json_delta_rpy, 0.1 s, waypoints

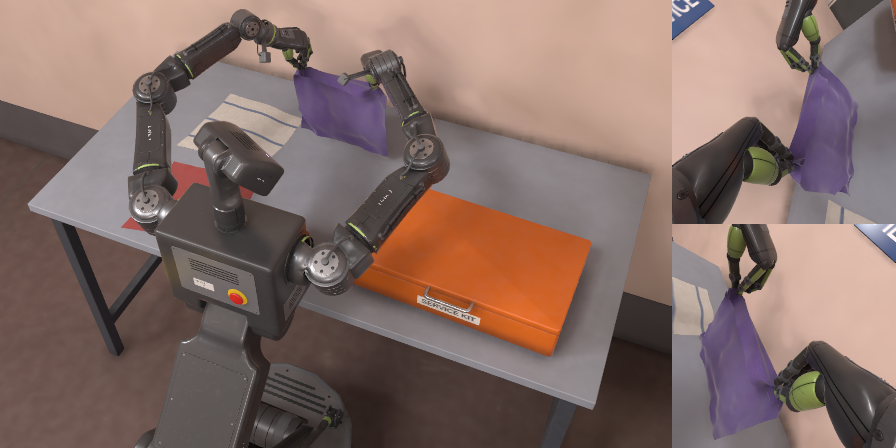R 666 -62 292, 30 1 -95, 75 62 24, 0, tips 16 38 124, 20 50 126, 4 48 125, -13 47 121, -28 49 109. L 669 152 291, 28 -2 -96, -61 77 -20, 0, tips 15 -39 125, 21 -51 126, 4 -48 125, -13 -47 122, -28 -49 109. Base. Camera -876 -674 1562, 61 29 -74, 41 -91 -2

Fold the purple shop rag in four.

{"right": {"position": {"x": -9.6, "y": -0.2, "z": -16.5}, "rotation": {"roll": -0.2, "pitch": 0.6, "yaw": 0.4}, "thumb": {"thumb_x": 2.8, "thumb_y": 25.3, "thumb_z": -11.3}, "index": {"index_x": -0.9, "index_y": -16.0, "index_z": -7.1}, "middle": {"middle_x": 0.7, "middle_y": -6.2, "middle_z": -3.4}, "ring": {"ring_x": 0.0, "ring_y": 0.3, "ring_z": 0.2}, "little": {"little_x": 0.3, "little_y": 0.7, "little_z": 0.0}}, "left": {"position": {"x": -10.5, "y": 0.6, "z": -16.3}, "rotation": {"roll": 0.4, "pitch": 0.2, "yaw": -0.2}, "grip": 0.01, "thumb": {"thumb_x": 3.3, "thumb_y": -27.6, "thumb_z": -12.4}, "index": {"index_x": -1.1, "index_y": 18.8, "index_z": -7.7}, "middle": {"middle_x": 0.9, "middle_y": 6.3, "middle_z": -3.5}, "ring": {"ring_x": 0.0, "ring_y": 0.1, "ring_z": 0.0}, "little": {"little_x": 0.1, "little_y": 0.0, "little_z": 0.0}}, "base": {"forward": -0.2, "left": 0.0, "turn_left": 0.0}}
